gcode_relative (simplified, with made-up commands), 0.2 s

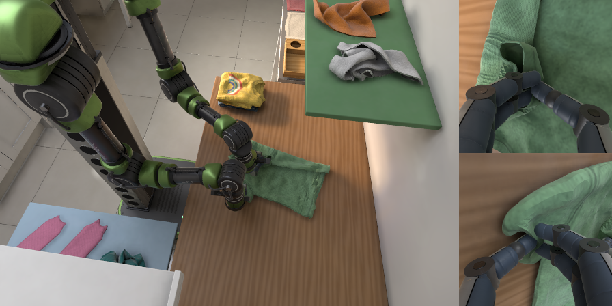R 467 -188 827, 13 46 -88, -2 89 46, 0, tips 0 -7 146, 12 7 146, -12 6 148. L 520 -54 834, 39 40 -83, -1 -90 -44, 0, tips 0 4 143, 12 -3 145, -12 -7 145. Base. Camera 478 -573 1766, -7 51 -86, 99 14 0

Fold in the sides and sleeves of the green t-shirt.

T2 G91 G1 X0.0 Y-1.7 Z-1.4 A0.0 B0.0 C0.0 S6.7
T2 M100 (thumb) 0.0 8.4 2.7
T2 M100 (index) 0.0 -7.1 2.1
T2 M100 (middle) 0.0 -6.2 1.7
